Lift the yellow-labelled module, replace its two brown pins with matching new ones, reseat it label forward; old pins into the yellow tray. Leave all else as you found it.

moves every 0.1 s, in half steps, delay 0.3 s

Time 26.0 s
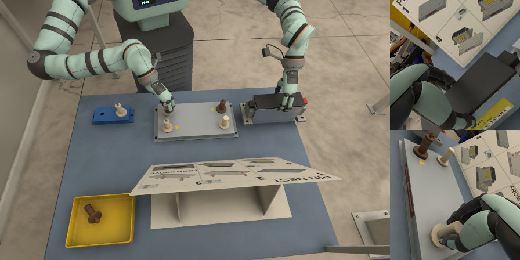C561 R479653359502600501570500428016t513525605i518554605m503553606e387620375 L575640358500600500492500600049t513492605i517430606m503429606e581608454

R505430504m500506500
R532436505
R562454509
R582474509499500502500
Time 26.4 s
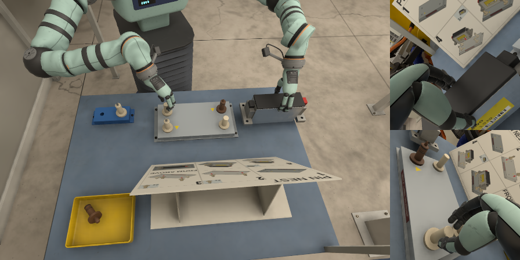C561 R480645359502600501570499428028t513519605i518559605m503560606e388616374 L575640358500600500492500600049t513492605i517430606m503429606e581608454

R592488510
R595494512
R594496511
R592496510498500499500
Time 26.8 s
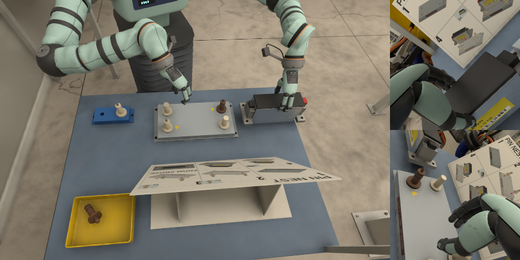C561 R495638360501600501570500428030t513518605i518561605m503561606e402610369 L575640358500600500492500600049t513492605i517430606m503429606e581608454

R591498511
R584514511
R567532510498498499500
R536546506
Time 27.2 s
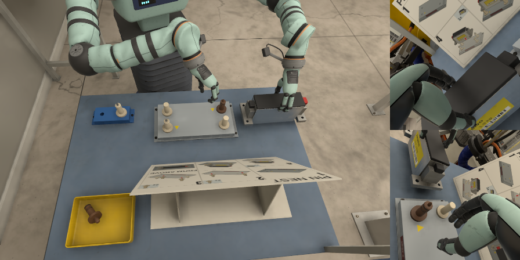C561 R517638362500600501570501428030t513518605i518561605m503561606e424609370 L575640358500600500492500600049t513492605i517430606m503429606e581608454

R509552505497500498500
R496544505
R495528503
R495510503
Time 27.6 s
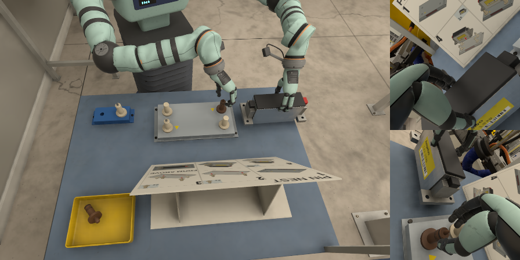C561 R529646363499600501570501429030t513518605i518561605m503561606e438611375 L575640358499600500492500600049t513492605i517430606m503429606e581608454

R495500503
hold
hold
hold
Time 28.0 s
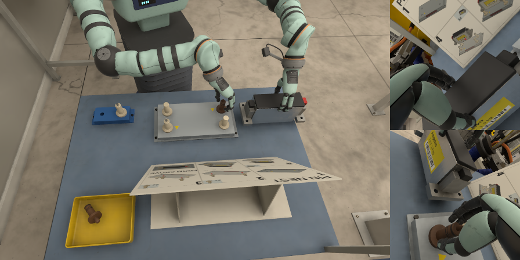C561 R529652363500600500570500429030t513518605i518561605m503561606e438616376 L575640358500600500492500600049t513492605i517430606m503429606e581608454

hold
hold
R493494502
hold
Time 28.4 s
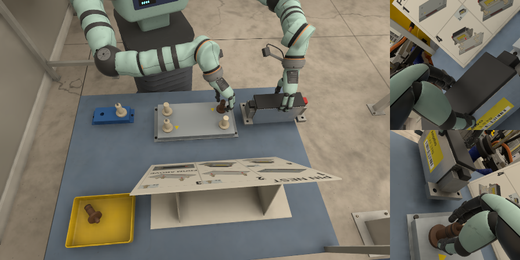C561 R529652363500600500570500429030t513518605i518561605m503561606e438616376 L575640358500600500492500600049t513492605i517430606m503429606e581608454

R495494503
hold
hold
R496498505t500508499i500495500m500494499
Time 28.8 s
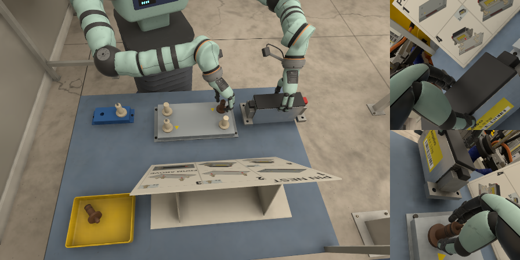C561 R529652363500600500570500429030t513518605i518561605m503561606e437616376 L575640358500600500492500600049t513492605i517430606m503429606e581608454

R496500505i500490500
R496500505i500495500m500494500
Rt500504500i500495500m500495500
R495496503i500497500m500495500
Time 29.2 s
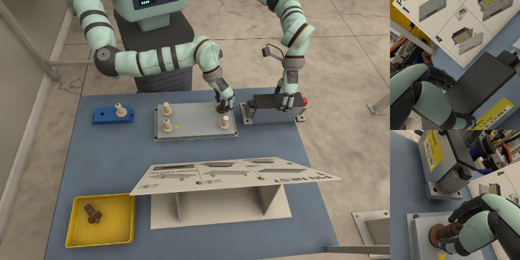C561 R529653363500600500570500429025t513521605i518558605m503559605e438616376 L575640358500600500492500600049t513492605i517430606m503429606e581608454

Rt499500500
Rt500502499i499498499m500500499
Rt500504499i499497499
Rt500506499i499496499m500499500
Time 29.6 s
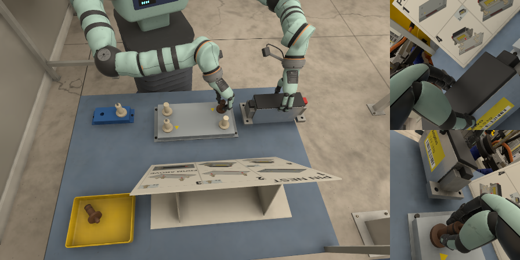C561 R529653363500600500570500429015t513525604i518553606m503553605e438616376 L575640358500600500492500600049t513492605i517430606m503429606e581608454

R495490503m500497500
R495480503t500503499i500497499m500498500
R496466505t500503499
R496448505t501505499i500496499
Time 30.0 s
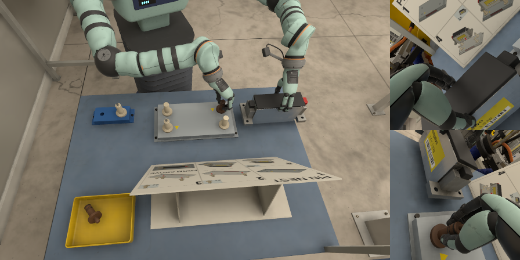C561 R529653363500600500570500429014t513526604i517552605m503553605e438616376 L575640358500600500492500600049t513492605i517430606m503429606e581608454

R493430502
R483412496500502500500m500498499
R466408488498504499500t500506499
R438436471495506496500t500507498i500495498
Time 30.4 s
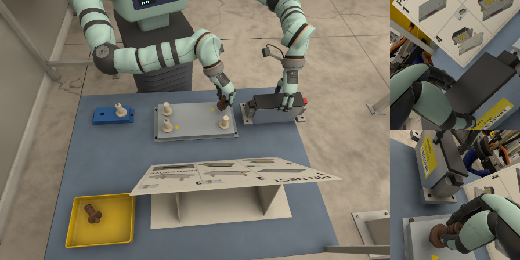C561 R529645363500600500570500429013t513526604i518552605m503552605e438613376 L575640358500600500492500600049t513492605i517430606m503429606e581608454

R413468456493508497500m500497499
R402488450491508495500t500508497i500494498
R403494448491510495500i500495499
R403496448493510497500
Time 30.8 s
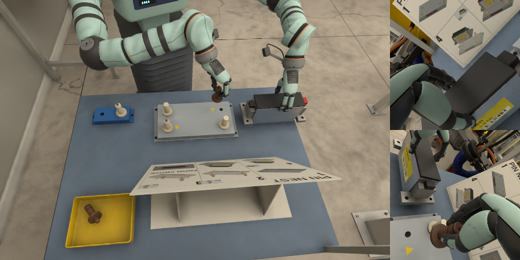C561 R520630358502600497567497426013t513526604i518551605m503552605e432605372 L575640358499600500492500600049t513492605i517430606m503429606e581608454

R402496450493510497500t501508498
R402496450491510495500
R402496450491508495500
R403496448493510497500
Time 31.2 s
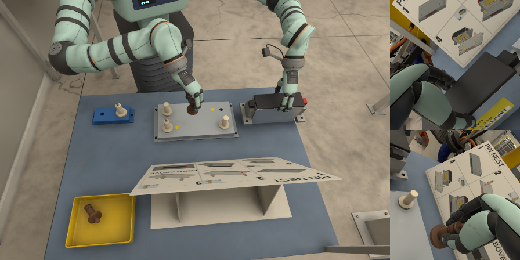C561 R500630345505599491562490422012t513527604i518551605m503552605e412607368 L575640358500600500492500600049t513492605i517430606m503429606e581608454

R405496449493510497500
R408498445491510495500
R411500439488512496500
R418502432487512494500
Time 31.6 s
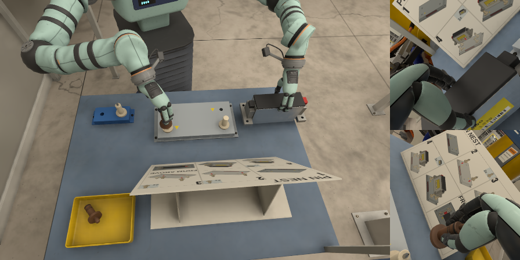C561 R479630332508598484556483419012t513527604i518551606m503552605e393608370 L575640358500600500492500600049t513492605i517430606m503429606e581608454

R426504426488514493500
R437508419488516493500
R449512413485516493500
R458514408483516492500
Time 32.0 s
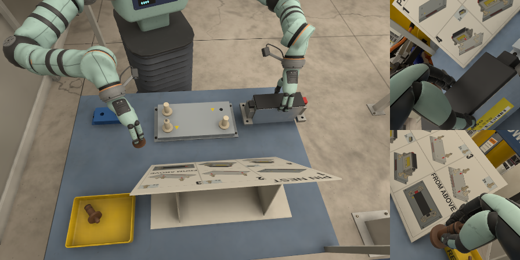C561 R461631316510596476548474416012t513527604i518551606m503552605e378608375 L575640358500600500492500600049t513492605i517430606m503429606e581608454

R468514405483516492500
R474516405483516492500
R474520408483516492500
R480536420483514492500
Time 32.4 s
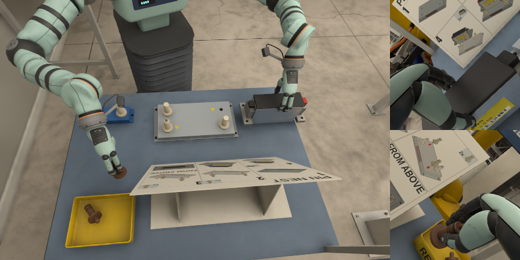C561 R451634295512593465536463414012t513527604i518551606m503552605e378612376 L574640358500600500492500600049t513492605i517430606m503429606e581608454

R486554435487512494500
R492560463491508498500
R498556486
R501542498
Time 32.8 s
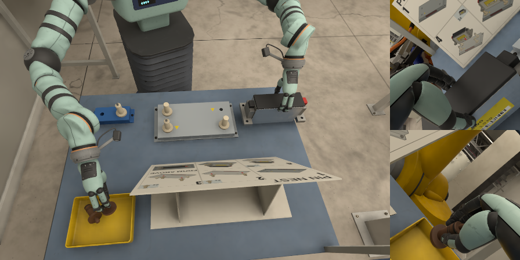C561 R447642274513588454524453415012t513527604i518551606m503552605e388617374 L575640358500600500492500600049t513492605i517430606m503429606e581608454

R500528503498500499500
R499512504
hold
R498496506
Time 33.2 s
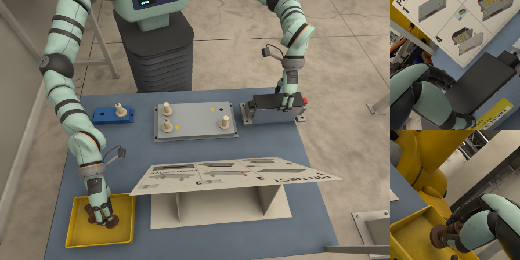C561 R446654269512587452522451416012t513527604i518551606m503552605e396622374 L575640358500600500492500600049t513492605i517430606m503429606e581608454

hold
hold
hold
hold
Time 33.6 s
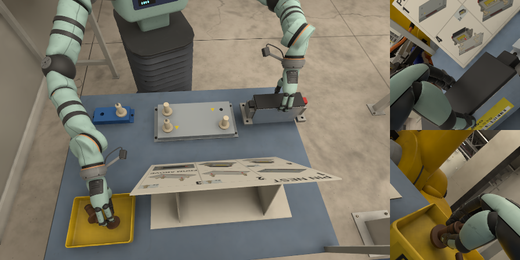C561 R447655269512587452522450416012t513527604i518551606m503552605e397623374 L575640358500600500492500600049t513492605i517430606m503429606e581608454

R498496509t500507498m501496498
hold
R498494506
hold
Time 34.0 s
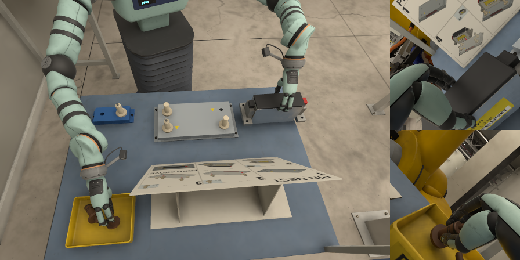C561 R447655269512587452522450416012t513527604i518551606m503552605e397623374 L575640358500600500492500600049t513492605i517430606m503429606e581608454

hold
R498496506t500504499i499497499m500498499
R496498505t500501500i500501500m499500500
Rt500499500m500501500
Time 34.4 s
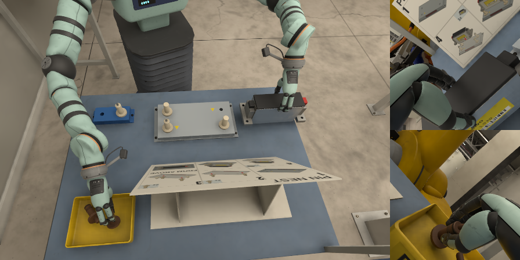C561 R447655270512587452522450416012t513526604i518551606m504551605e397623374 L575640358500600500492500600049t513492605i517430606m503429606e581608454

R497494507t500498500i500502500m500502500
R496484512t500498500i500502500m501503500
R492470519t500497500i500503500m500503500
R491448534t500494500i500508500m500506500
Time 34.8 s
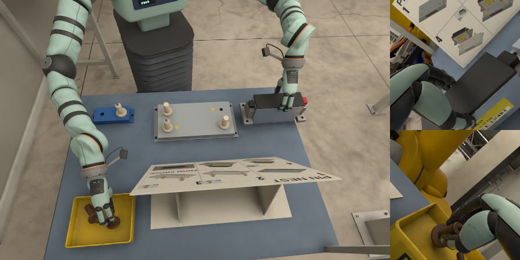C561 R447656270512587452522450416015t513525604i518552606m503552605e397623374 L575640358500600500492500600049t513492605i517430606m503429606e581608454

R488432550500498500500t500494500m500506501e451480507
R488438572506492502500t500496500
R488454592513488506500
R489472604517484508500m500501500
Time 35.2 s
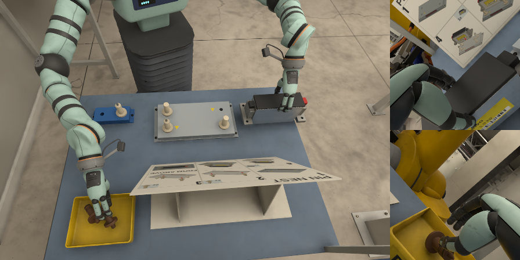C561 R446648274512587452522450416024t513521604i518557606m503557605e391623375 L575640358500600500492500600049t513492605i517430606m503429606e581608454

R491484608518480509500
R491488608519478508500
R492490609521480509500
R492490609521480509500
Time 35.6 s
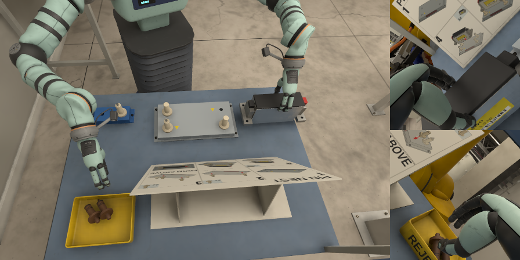C561 R443640294512591460532459415030t513518604i518561606m504560605e375617379 L575640358500600500492500600049t513492605i517430606m503429606e581608454

R492490609521480509500e460450522
R492490609521480509500
R491490608520478511500
R491488608520478511500
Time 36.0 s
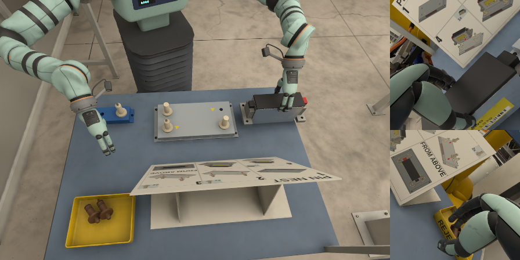C561 R442639318510596475548473416030t513518604i518561606m503561605e362609386 L574640358500600500492500600049t513492605i517430606m503429606e581608454

R492490609521480509500
R490504605519482508500
R492520593518482507500
R495542560513488506500
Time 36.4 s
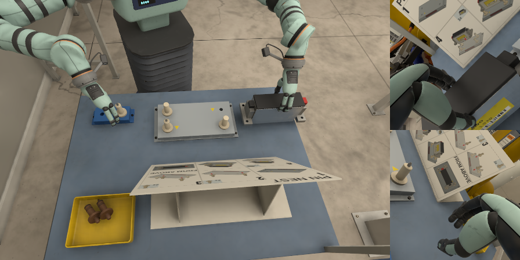C561 R440638341504599489562488422030t513518604i518561606m503561605e354597391 L574640358500600500492500600049t513492605i517430606m503429606e581608454

R496558527
R495550509
R496532505
R499514504
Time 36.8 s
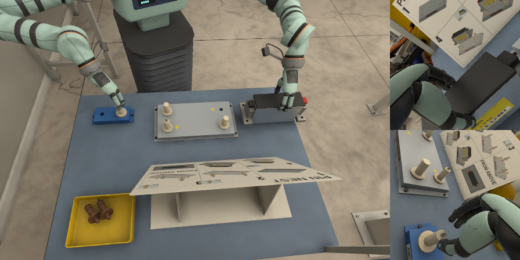C561 R439645357500600499570499428030t513518604i518561606m503561605e350592396 L575640358500600500492500600049t513492605i517430606m503429606e581608454

hold
R496496505
hold
Rt500503500i500496500m500497500
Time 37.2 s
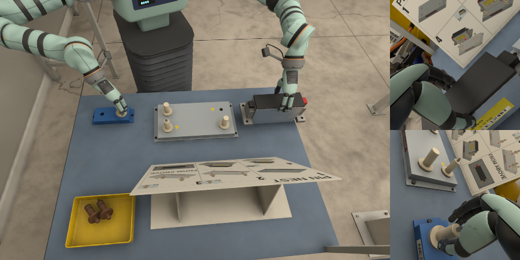C561 R439652358500600500570500428030t513518604i518561606m503561605e351598395 L574640358500600500492500600049t513492605i517430606m503429606e581608454

R496502502t500508500i500494500m500495500
R494506501t500510500i500494500m500495500
R495504503500498500500t500504500i500494500m500495500
Rt500503500i500494500m500495500
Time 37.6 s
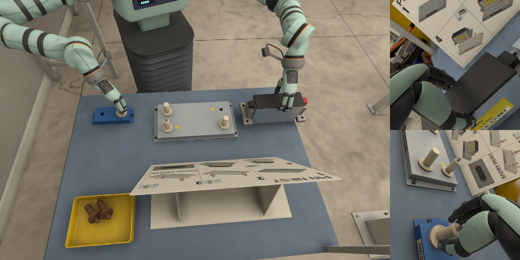C561 R438652358500600500570500428028t513519604i518559606m504559605e351598395 L575640358500600500492500600049t513492605i517430606m503429606e581608454

Rt500500499i500498500m500499500
R498496503t500505499i499497499m500499500
Rt500504499
Rt500504499m500499499
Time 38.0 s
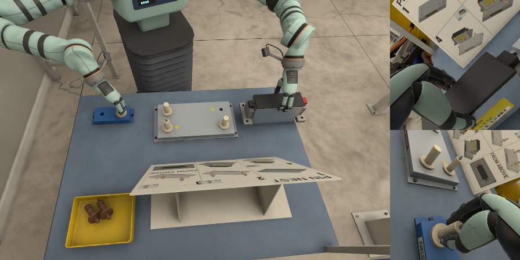C561 R438653357500600500570500429015t513525605i518553606m504553605e350598395 L574640358500600500492500600049t513492605i517430606m503429606e581608454

Ri500497499
R496492505t501504499
R496482505t501505499i500496499
R498470503m500499500
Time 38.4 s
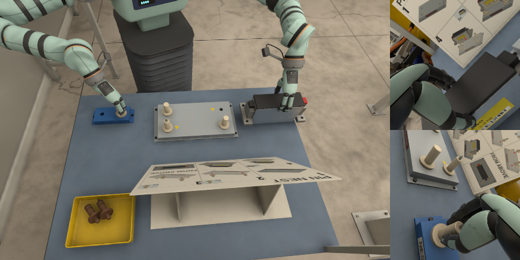C561 R438654357500600500570500429014t512526604i517553606m504553605e350598395 L575640358500600500492500600049t513492605i517430606m503429606e581608454

R498454503t500506499
R498440503
R503422505
R518412507i500495498m500498499
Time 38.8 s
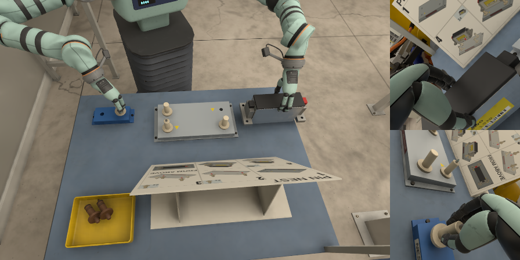C561 R438649357500600500570500429014t513527604i518552605m503553605e350596395 L574640358500600500492500600049t513492605i517430606m503429606e581608454

R548432507
R576460507t501506498
R592480507t501507498
R598490509
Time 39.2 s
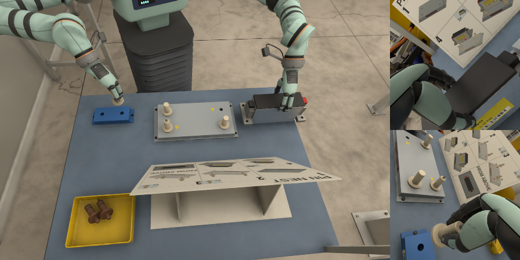C561 R442633358500600500570500429013t512527604i518552605m503553605e351589395 L574640358500600500492500600049t513492605i517430606m503429606e581608454

R598494509i499495499
R597494511t501507498
R595494512
R597494511
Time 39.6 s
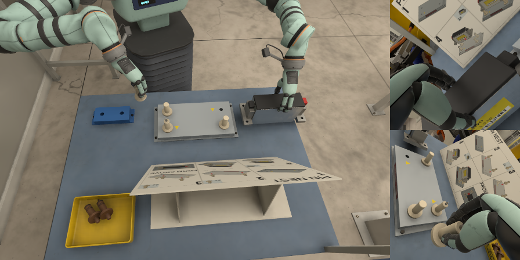C561 R463630359499600500570501429013t512527604i518552605m503553605e369597379 L575640357500600500492500600049t513492605i517430606m503429606e581608454

R598496509
R596496508
R595496509
R595496509
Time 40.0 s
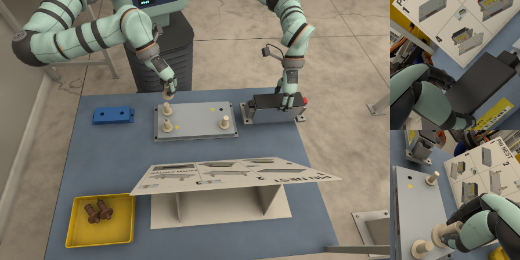C561 R485630360499600500570501429013t512527604i518552605m503553605e393600370 L575640358500600500492500600049t513492605i517430606m503429606e581608454

R595496509e599514508
R593500508
R587518506
R577536506
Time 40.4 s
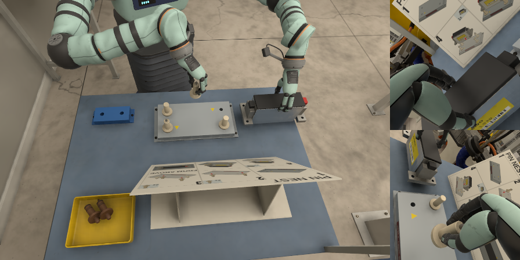C561 R507630362498600500570501429013t512527604i518552605m503553605e415600368 L575640358500600500492500600049t513492605i517430606m503429606e581608454

R550556504
R524566502
R506554502
R496532502
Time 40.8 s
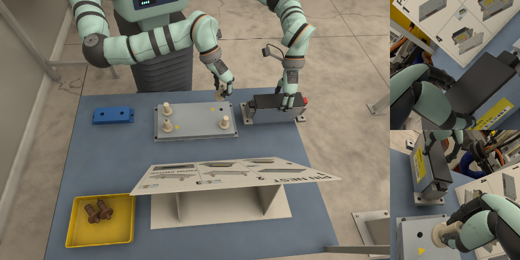C561 R527636364498600500570501429013t512527604i518552605m503553605e435603372 L575640358500600500492500600049t513492605i517430606m503429606e581608454

R493512502
R493500502500500497500
hold
hold
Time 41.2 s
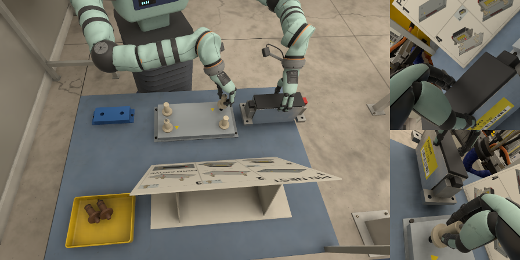C561 R529646363499600500570500429013t512527604i518552605m503553605e438610375 L575640358500600500492500600049t513492605i517430606m503429606e581608454

hold
hold
hold
R494494501
